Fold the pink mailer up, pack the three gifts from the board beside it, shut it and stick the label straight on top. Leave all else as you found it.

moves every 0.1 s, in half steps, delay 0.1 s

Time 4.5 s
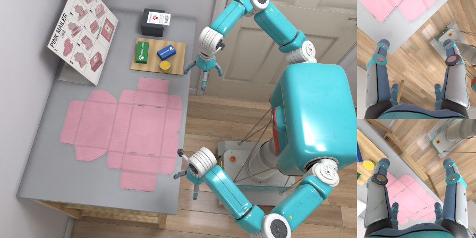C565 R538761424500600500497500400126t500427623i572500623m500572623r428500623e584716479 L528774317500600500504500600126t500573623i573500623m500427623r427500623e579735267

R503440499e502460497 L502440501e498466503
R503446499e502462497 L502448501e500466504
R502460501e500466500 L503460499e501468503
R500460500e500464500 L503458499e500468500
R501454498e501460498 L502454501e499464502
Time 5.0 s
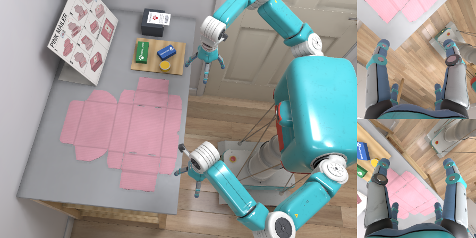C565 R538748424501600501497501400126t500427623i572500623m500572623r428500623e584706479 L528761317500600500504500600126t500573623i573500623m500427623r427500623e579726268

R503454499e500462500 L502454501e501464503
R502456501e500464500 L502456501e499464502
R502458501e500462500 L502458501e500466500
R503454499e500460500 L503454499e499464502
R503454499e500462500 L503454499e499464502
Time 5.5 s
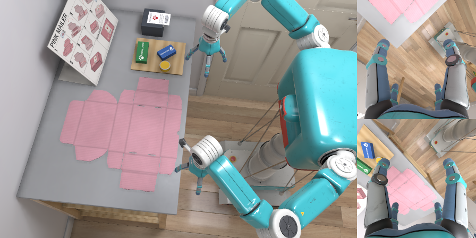C565 R538736424500600501497501400126t500427623i572500623m500572623r428500623e584695479 L528749317500600500504500600126t500573623i573500623m500427623r427500623e579716269

R502458501e499466502 L500458500e499466502
R502468501e498470503 L500468500e498472499
R500480500e496482502 L502480501
hold
L503498499
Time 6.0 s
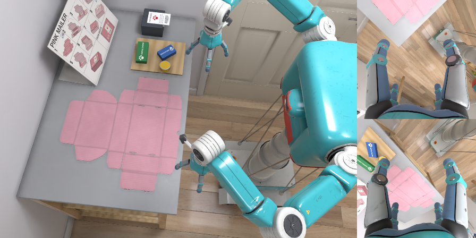C565 R538728424500600500497500400126t500427623i572500623m500572623r428500623e583687479 L528742317500600500504500600126t500573623i573500623m500427623r427500623e579708269

hold
hold
R504496500
B507500507
B520500522
R494500499 B534501541
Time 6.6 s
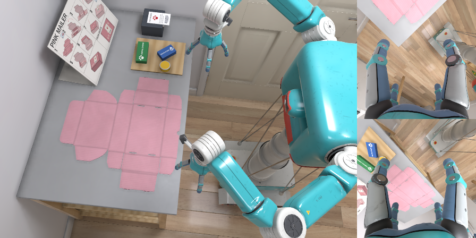C565 R537728423500600501498501400126t500427623i572500623m500572623r428500623e582687479 L528741317500600500504500600126t500573623i573500623m500427623r427500623e578708269

R490502494 L491504495 B545502555
L496500495 B551503563
B552505559
L503496499 B546507542
B535508521
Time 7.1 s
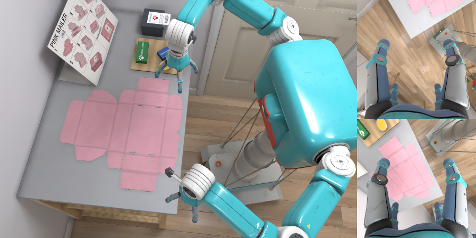C565 R506728397500600501519501402126t500427623i572500623m500572623r428500623e538687461 L520741291500600500482500598126t500573623i573500623m500427623r427500623e580708255

B520510498
R511492509 L509492508 B509511477
B507510468
B512509461
L493502496 B519508444
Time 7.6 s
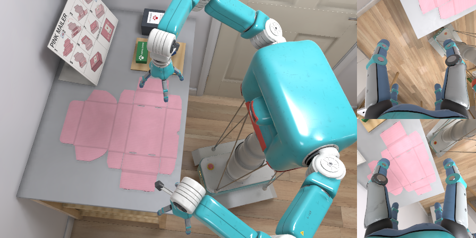C565 R496728392500600500522500403126t500427623i572500623m500572623r428500623e525687456 L513741286499600500479500598126t500573623i573500623m500427623r427500623e574708252

L491502499 B523507425
R499498506 L497498505 B524506412
R505496507 B524503416
B522500428
B519498442
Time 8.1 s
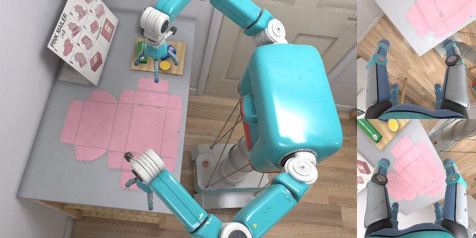C565 R490728413500600500502500400126t500427623i572500623m500572623r428500623e533687470 L485741306500600500499500600126t500573623i573500623m500427623r427500623e538708261

B514496462
R503496499 B508494485
L507494495
R507494492 L508494493
hold
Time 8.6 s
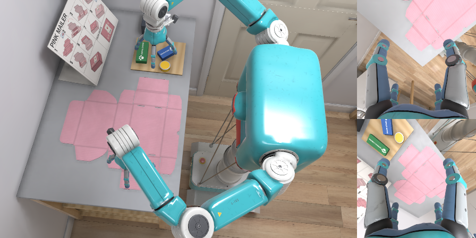C565 R489728426501600500490500401126t500427623i572500623m500572623r428500623e539687478 L472742320500600500511500599126t500573623i573500623m500427623r427500623e519708268

hold
hold
hold
hold
R503496502
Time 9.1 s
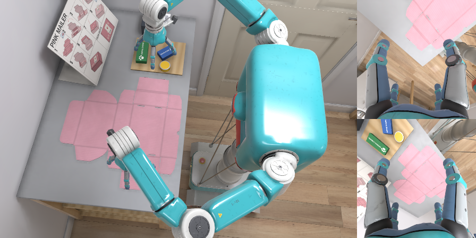C565 R489728425500600501490501400126t500427623i572500623m500572623r428500623e538687477 L472742319500600500511500599126t500573623i573500623m500427623r427500623e519708268

hold
R500500500500496500500t500503500i497500500m500497500r503500500 L500500500t500497500i496500500m500503500r504500500 B500500500
R494516503495464504500t500512500i489500500m500489500r511500500 L496512502505502503500t500488500i488500500m500512500r512500500
R483536509488424509500i489500500m500488500r512500500 L489526507511506504500t500488500i488500500m500512500r512500500
R476548514486406513500t500510499i490500499m500490499r510500499 L482534508513506505500t500490500i489500500m500511500r511500500
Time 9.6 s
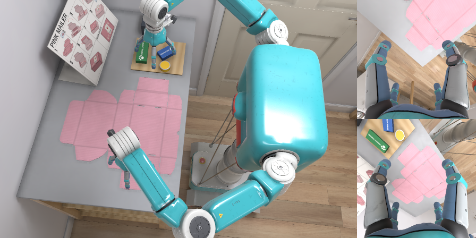C565 R488730425499600499502499400122t500432624i568500624m500568624r432500624e538688478 L471743320499600502511498599122t500568624i567500624m500432624r433500624e519709268

R473552515489404515500t500506499i490500499m500490499r510500499 L479538509513506505500t500494500i489500500m500511500r511500500
R472552512493402517500t500505500i489500500m500489500r511500500 L481540510515506506500t500495500i489500500m500511500r511500500
R472554512494402519500t500505500i488500500m500488500r512500500 L481540510517506507500t500495500i489500500m500511500r511500500
R474552513495404525500t500506500i488500500m500488500r512500500 L481538510514506508500t500494500i489500500m500511500r511500500
R476548514497406529500t500507500i488500500m500488500r512500500 L481536510514504508500t500493500i489500500m500511500r511500500
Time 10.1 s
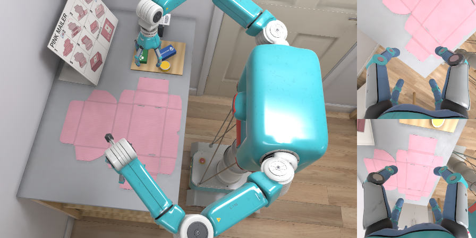C565 R480745428493599485580496441092t500445623i550500623m500550623r450500623e537702486 L465754323494599516518485597091t500555624i550500623m500450624r450500623e519716265

R477546512498406531500t500508500i488500500m500488500r512500500 L483534509514504508500t500492500i489500500m500511500r511500500
R477550512499406534500t500509500i488500500m500488500r512500500 L484536507513504510500t500491500i488500500m500512500r512500500
R473558515502406533500t500509500i488500500m500488500r512500500 L481544510513504510500t500491500i488500500m500512500r512500500
R470568515506408534500t500512500i488500500m500488500r512500500 L477554512513504510500t500489500i487500500m500513500r513500500
R467582513510408535500t500512500i488500500m500488500r512500500 L472566512513504510500t500488500i487500500m500513500r513500500
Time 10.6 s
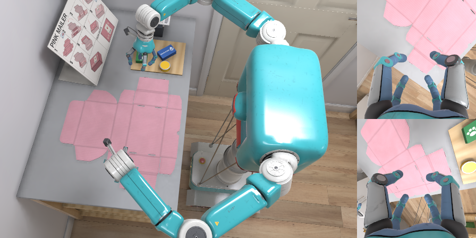C565 R473760432484595473594523525062t500458623i533500623m500532623r468500623e538715492 L460765325488595528523475594062t500542624i533500624m500467624r467500624e520724263

R465594512512408539500t500512500i488500500m500488500r512500500 L473576510512502511500t500487499i487500499m500513499r513500499
R467600513515410543500t500512500i487500500m500487500r513500500 L473586510512502511500t500487499i486500499m500514499r514500499
R469604514517414547500t500512500i488500500m500488500r512500500e503560499 L473592510512502511500t500487500i491500500m500511500r509500500
R467610513518416549500t500512500i494500499m500494499r506500499e505566496 L473596510510502510500t500488500m500505500
R469610514516418548500t500512500i495500499m500496499r504500499e507570492 L476596509510502510500t500488500i496500500m500504500r504500500
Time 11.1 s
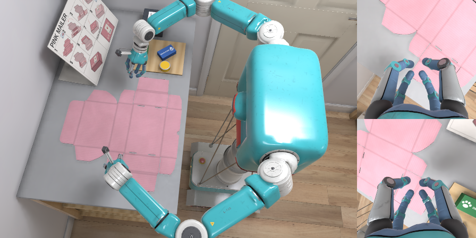C565 R463786435475591466531540586025t500477623i515500624m500515624r485500624e537732492 L451788329479590539528467590024t500523623i515500623m500485624r485500623e520738265

R481570510512446532500t500503498i493500497m500493497r507500497 L484562507t500494497i487500494m500512494r513500494
R495520501t500510494i480500489m500480489r520500489 L495518501502500504500t500498500i498500500m500502500r502500500
R503496499t500502499i498500499m500498499r502500499 Lt500494497i491500495m500509495r509500495
R504496500499500502500t500512495i486500491m500485490r514500491 Lt500484491i480500485m500521485r520500485
R502498501t500520488i474500477m500472476r526500477 Lt500501500i499500500m500501500r501500500
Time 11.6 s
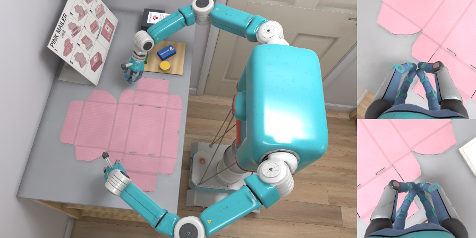C565 R458801436468587462486535592005t500489620i506500621m500507621r494500621e538742491 L447801330475586544531464588006t500512622i508500622m500492622r492500622e521746267

R502498501500500500500t500523482i469500469m500467468r531500469 Lt500499500i495500498m500506497r505500498
Rt500494503i506500503m500505502r494500503 Lt500502501i499500500m500502499r501500500
Rt500495503i502500502m500501501r498500502 Lt500501502i504500502m500497501r496500502
R503494499t500496502i502500501m500501500r498500501 L504496500t500501500i501500500m500501499r499500500
R503492499m500498499 L504494500t500494497i491500495m500511494r509500495
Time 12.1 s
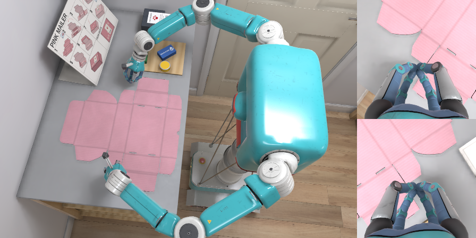C565 R458802437468587462485535592006t500489621i507500621m500509622r493500621e538742491 L448801330475586544531464588006t500511622i507500622m500491622r493500622e521746267

Rt500510494i486500491m500485490r514500491 L503494499t500500501i502500501m500499501r498500501
Rt500518488i476500481m500474480r524500481
Rt500519487i474500478m500472477r526500478 L502496501
Rt500511493i483500487m500481486r517500487
R501504498t500496503i504500504m500503503r496500504 L502502501t500495500i495500500m500505500r505500500
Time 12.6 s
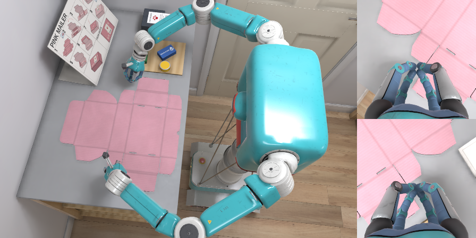C565 R458801437468587462485535592000t500493620i504500619m500507620r495500619e538741491 L448801330475587544531464588007t500511623i510500623m500490623r490500623e521746267

R499528497t500497503 L501528503i495500500r505500500
R499550495t500499502m500501502r498500503 L497552505t500494500i495500500m500506500r506500500
R499548495t500502501i499500501m500498501r501500501 L498550503t500497499i496500498m500504498r504500498
R501536498t500503500i497500500m500497500r503500500 L501536503t500494497i492500496m500508496r508500496
R503526499t500504500i496500500m500495500r504500500 L503526499t500494497i491500496m500509496r509500496
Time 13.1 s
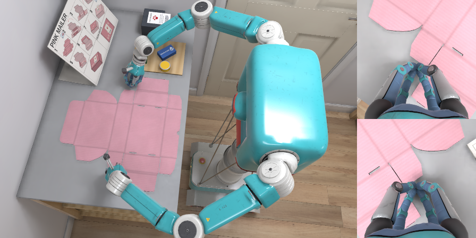C565 R457810436468587462485536592006t500490623i508500623m500510624r492500623e538746488 L447810331476587544531464588002t500508625i508500624m500492625r492500625e521751270

R502520501t500505500m500494500 L503520499t500494497
Rt500505499m500496499 L501512498m500508496r508500496
R503514499t500504497i494500496m500495497r505500497 L501512498498500499500
Rt500506497i492500496m500494496r507500496 Li492500496m500507496r507500496
Ri492500496
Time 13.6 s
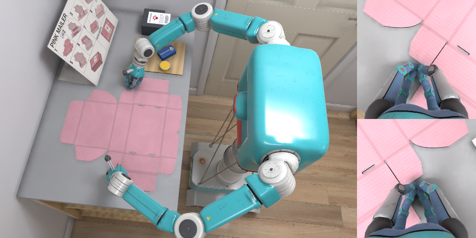C565 R457813436467586461485536592001t500492624i507500624m500507624r494500624e538748487 L447813331475586544531464588000t500507624i507500624m500494624r494500624e521752271

Rt500505497
Rt500505497r506500497 Li493500496m500506497r506500497
R506510497i493500496m500495497 L504510500t500495497
R516504488 L517504507
R530500480r505500497 L532500512
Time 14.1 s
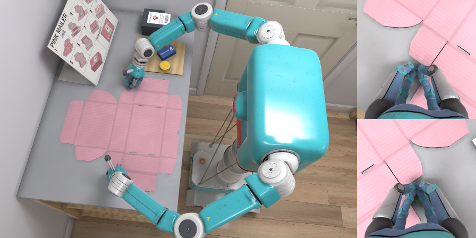C565 R457813436467586462485535592001t500492624i507500624m500507623r494500623e538748488 L447813331475586544531464588000t500507624i507500624m500494624r494500624e521752271

R543498485 L547500506m500506497r505500497
R552500490 L552502498
R557500493t500504497m500495497 L559502494m500506496
R561500494 L564502493r505500497
R566500494 L567502492t500496497i494500496m500505497
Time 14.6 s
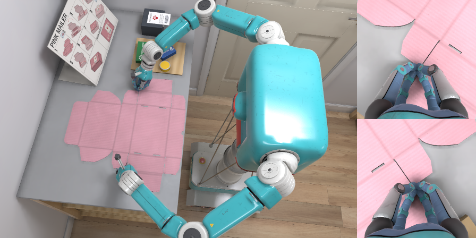C565 R468813433467586462485535592002t500492624i507500624m500508623r494500623e542746494 L458813332475586544531465588001t500507624i507500624m500493624r494500623e525752263

R570500494i494500497 L571502492
R570500494 L571502492
R568500493r504500498 L571502492
R561500494 L564502493m500505497
R554500494t500504498 L557502493r504500497
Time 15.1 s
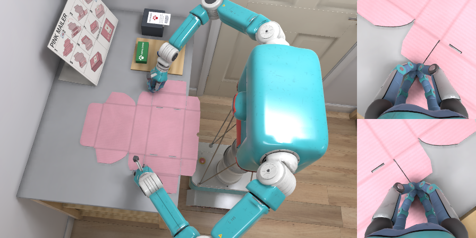C565 R486813431467586462485536592003t500492623i507500623m500508623r494500623e550745503 L476813331475586544531465588001t500507623i507500623m500493623r494500623e534750253

R544500495 L547502495
R531492499m500495498 L530494496
R501466505500498500500 L495470493t500496498r504500498
R484442500497490501500m500495497r504500497 L460446489506494497500
R514446467492460502500 L443448483528476484500
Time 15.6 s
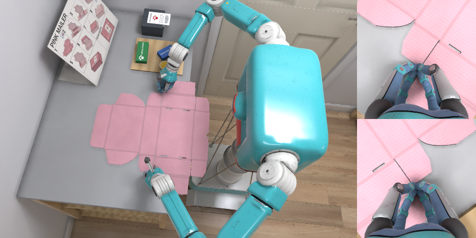C565 R494810431468586461485536592003t500492623i507500623m500508623r494500623e555743507 L484811329475587544531465588001t500507623i507500623m500493623r493500623e538748248

R558462432487434506500 L443466479548462472500
R579474414484428507500 L449480476557456468500
R581484411485438505500 L454486480558454467500
R580494410491460504500t500502500i499500500m500501501r499500501e476518477 L453494489558458464500
R581502408495480504500m500500501 L450500494557462461500
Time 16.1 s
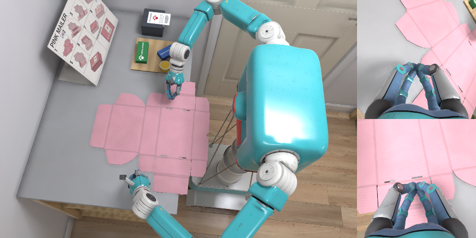C565 R508801414490580441441543568003t500492623i507500623m500508623r493500622e552742505 L469802324475569568491428569001t500507623i507500623m500493623r493500623e540751247

R579510407496494507500t500503499 L446506497557468457500
R578520409494500510500m500498500r501500500 L445510499558474450500
R571528416495504513500t500503497i495500496m500498497r502500497 L451514502556480451500i495500497m500504498
R564532421494506515500t500503497i494500496m500497496r503500497 L455516502553482452500t500497498
R543520446496506511500r502500497 L469512501536488465500m500504497
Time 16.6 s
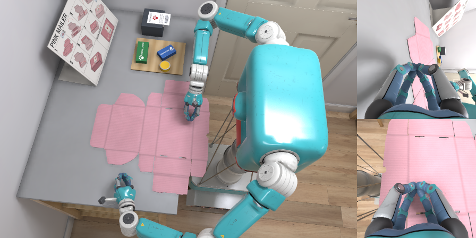C565 R529805389488577437433541562004t500492623i507500624m500509624r492500623e547756494 L455804324476536590443420516001t500507623i507500623m500493623r493500623e536767260

R516504479 L488504500514496487500
R504498498 L498498499
Lt500502500i502500501m500497501r498500501
Rm500497499 Lt500498500i498500501m500500501r501500501
Lt500498500i498500500r501500500
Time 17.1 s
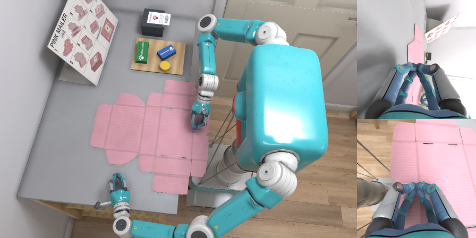C565 R535808382483575436432539563004t500492622i506500623m500509622r492500621e549766489 L451805324476524594431428500003t500508623i508500623m500492623r492500623e532770268

Li497500499m500502500r503500500
R500500500i496500498 L503500499t500497499m500503499r502500499
Lt500499498i496500497m500502498r501500498
Lt500497497i494500496m500504497r504500496
Lm500504497
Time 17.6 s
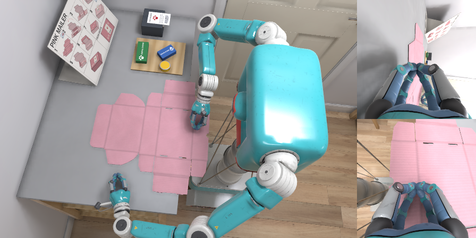C565 R535808382483575436432539563004t500492622i506500623m500509622r492500621e549766489 L451806324475524594431428501003t500508624i507500624m500491624r492500624e532770268

hold
R502502501 L501498503501500498500r503500498
R501516503m500496498 L500502512502502497500
R501530503500498500500 L501504519505502496500
R501534503 L500504521506504494500
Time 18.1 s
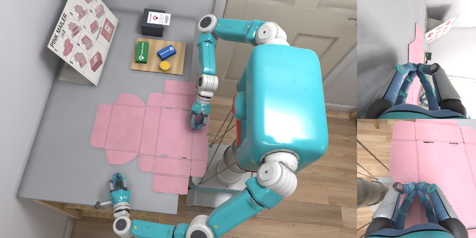C565 R535810382483575436432538563003t500492622i506500623m500509622r492500621e550767489 L451806325476524594430429500002t500508622i507500623m500492622r492500622e532770270

R502530501m500496499 L502502517505504496500
R503520502500500500500 L501500510504502498500
Rm500497499
hold
hold
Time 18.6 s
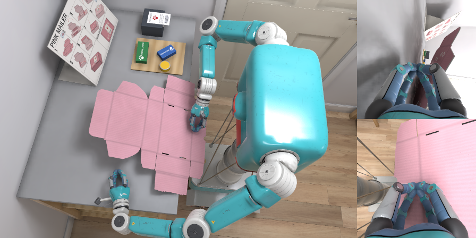C565 R535816383483574435431539562002t500492622i507500623m500508622r492500621e552770489 L451808329479521596427431499002t500508622i507500623m500492622r492500622e529771274

hold
hold
hold
Ri496500497 L498498499
Rr503500499
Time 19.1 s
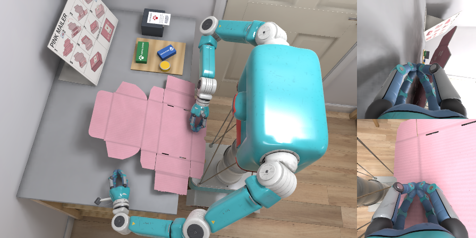C565 R535816383483574435431538562002t500492622i507500623m500508622r492500621e552770489 L451808329479521596428431499002t500508622i507500623m500492622r492500622e529771274

Lt500498498
Ri496500498m500498499 L503496499
L502496501t500498499
R500502500 L503498527500504500500
R500504500 L507500564502510501500
